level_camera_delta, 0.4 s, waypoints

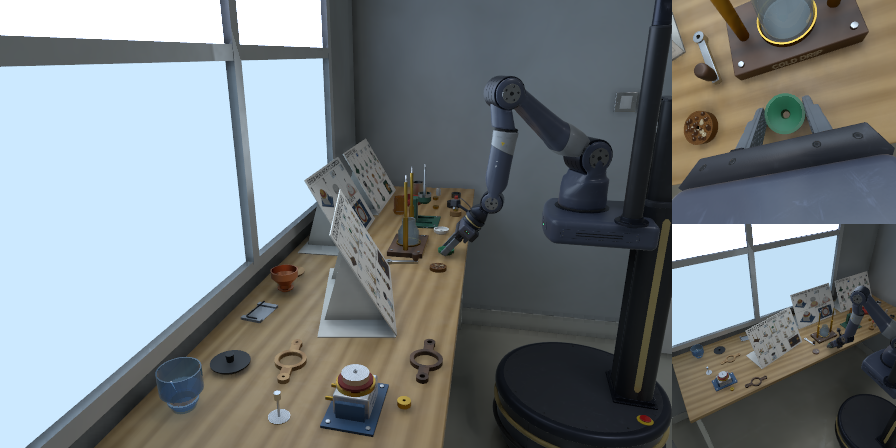R 349 621 1585, -61 77 18, 28 0 96, 53. Base. Camera 1420, -1 31 95, 100 4 0

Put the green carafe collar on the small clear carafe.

R500475500501501500490
